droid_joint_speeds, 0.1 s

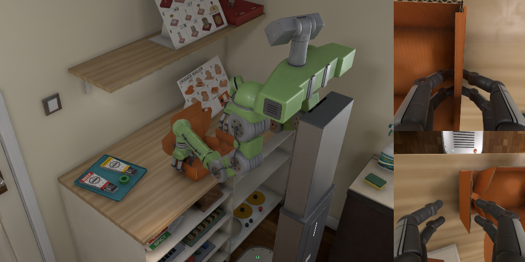R joints 12 -18 64 62 137 143 28, 468 -231 109, 0 21 -98, 3 98 21, 60, tips 18 -38 146, 18 38 147, -18 38 147, -18 -38 146. L joints -12 0 30 73 134 128 55, 495 108 31, 1 0 -100, 3 100 0, 3, tips 18 8 142, 18 -11 142, -18 -12 142, -18 7 141. Torso joints 807. Base. Camera -556 1216 1357, 53 -61 -58, -76 -65 0

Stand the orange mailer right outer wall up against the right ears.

[0.02, 0.20, -0.62, 0.02, 0.46, -0.66, 0.35, 0.52, 0.000, 0.000, 0.000, 0.000, 0.000, 0.000, 0.000, 0.000, 0.000, 0.000, 0.000, 0.000, 0.00, -0.01, 0.00, 0.01, 0.00, 0.00, 0.00, 1.00, 0.000, 0.000, 0.000, 0.000, 0.000, 0.000, 0.000, 0.000, 0.000, 0.000, 0.000, 0.000, 0.000, 0.000, 0.000, 0.00]
